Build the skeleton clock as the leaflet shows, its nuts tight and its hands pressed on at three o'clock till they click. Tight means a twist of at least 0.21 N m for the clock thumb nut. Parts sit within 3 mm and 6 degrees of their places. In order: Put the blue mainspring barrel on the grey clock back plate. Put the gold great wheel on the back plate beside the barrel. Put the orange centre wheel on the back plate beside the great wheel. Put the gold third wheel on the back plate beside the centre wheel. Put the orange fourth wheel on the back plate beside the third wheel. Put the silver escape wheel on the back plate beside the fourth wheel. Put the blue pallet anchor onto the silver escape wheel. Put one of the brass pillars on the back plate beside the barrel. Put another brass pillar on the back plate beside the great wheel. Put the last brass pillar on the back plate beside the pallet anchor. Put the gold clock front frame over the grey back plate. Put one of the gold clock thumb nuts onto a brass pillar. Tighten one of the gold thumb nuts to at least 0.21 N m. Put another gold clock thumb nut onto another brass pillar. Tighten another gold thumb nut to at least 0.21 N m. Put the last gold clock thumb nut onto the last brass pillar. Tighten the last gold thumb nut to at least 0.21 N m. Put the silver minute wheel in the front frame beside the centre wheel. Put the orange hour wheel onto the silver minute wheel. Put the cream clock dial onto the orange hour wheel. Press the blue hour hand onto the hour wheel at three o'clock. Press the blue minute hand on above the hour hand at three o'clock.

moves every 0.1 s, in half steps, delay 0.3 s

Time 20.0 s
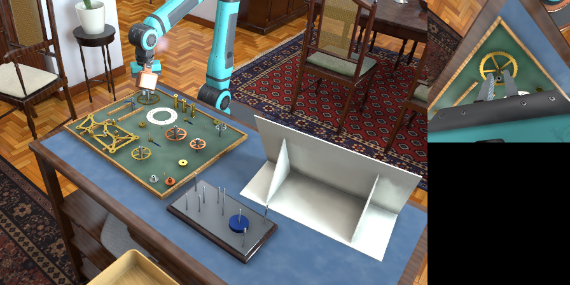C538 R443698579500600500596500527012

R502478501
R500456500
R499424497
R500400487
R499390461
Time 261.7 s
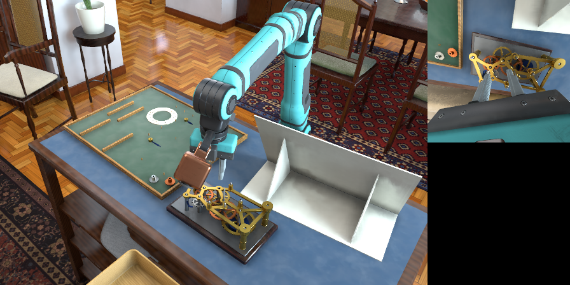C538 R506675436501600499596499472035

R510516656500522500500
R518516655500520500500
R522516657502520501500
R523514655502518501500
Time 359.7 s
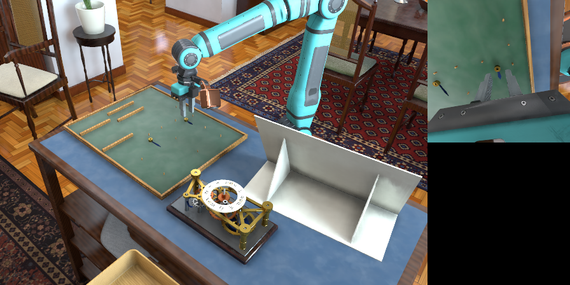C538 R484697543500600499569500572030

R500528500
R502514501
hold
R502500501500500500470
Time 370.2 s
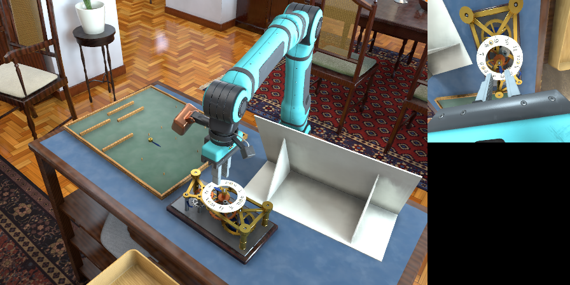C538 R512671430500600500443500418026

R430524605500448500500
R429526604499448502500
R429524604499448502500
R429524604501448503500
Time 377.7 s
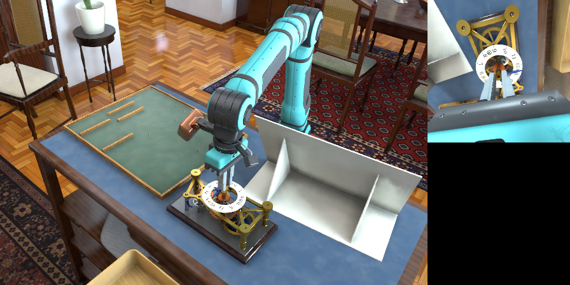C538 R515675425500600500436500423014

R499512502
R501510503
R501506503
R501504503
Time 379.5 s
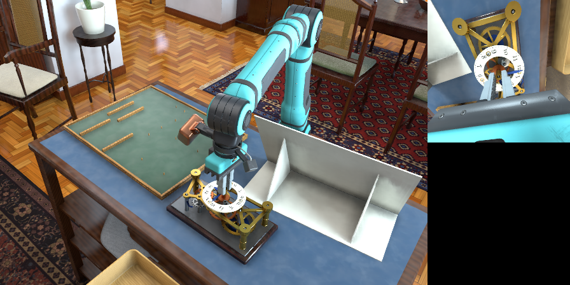C538 R515678425500600500436500423014

hold
R501494503500500500504
R499486502
R499470502501500503512
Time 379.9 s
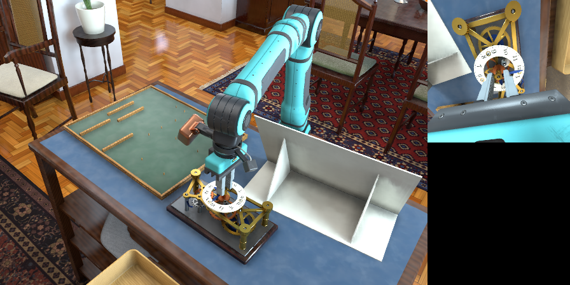C538 R515679425500600500436500423022

R501442504
R505416510499500502519
R513398524500500500500
R520390539500500500517
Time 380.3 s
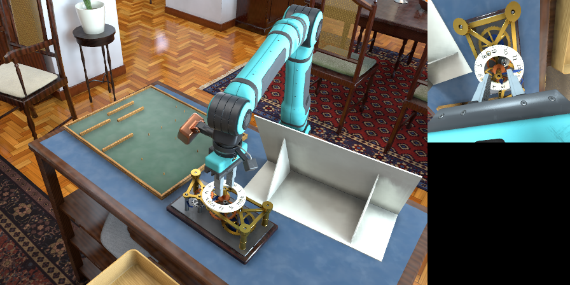C538 R515676425500600500436500423038

R526396552
R527406556500500500506
R523428549
R517446536
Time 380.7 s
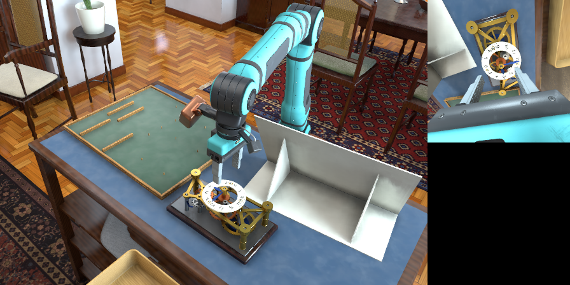C538 R517662428499600500436500423074

R512470521
hold
R502492505
hold
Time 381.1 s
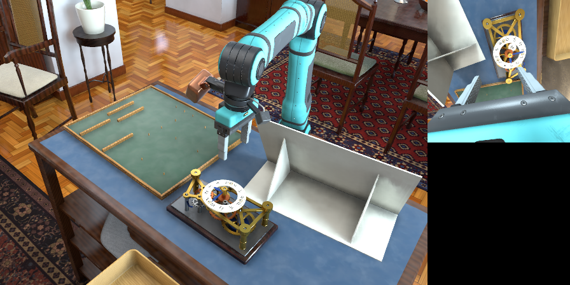C538 R520651435499600500436500423080

hold
hold
hold
hold
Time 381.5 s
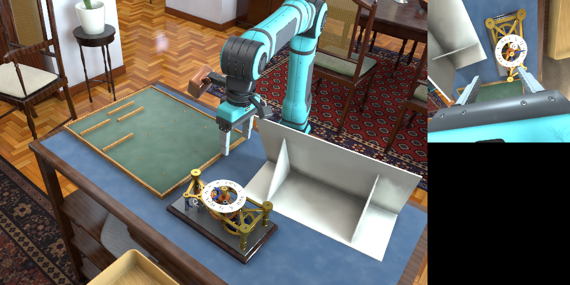C538 R521649436499600500436500423080

hold
hold
hold
hold
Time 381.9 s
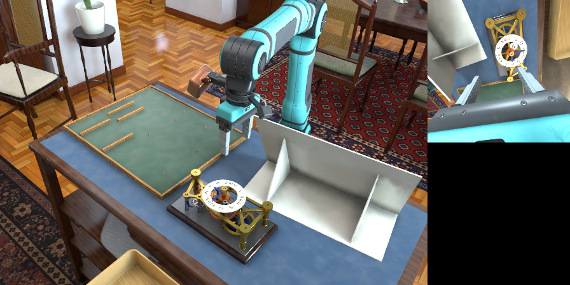C538 R521649436499600500436500423080

hold
hold
hold
hold
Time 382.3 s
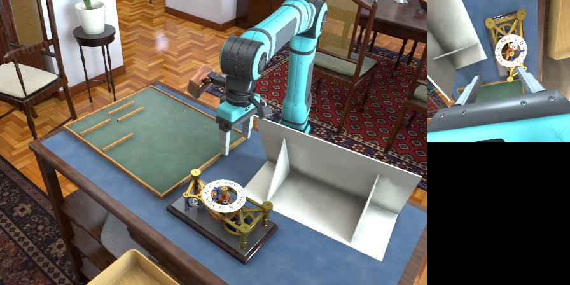C538 R521649436499600500436500423080

done
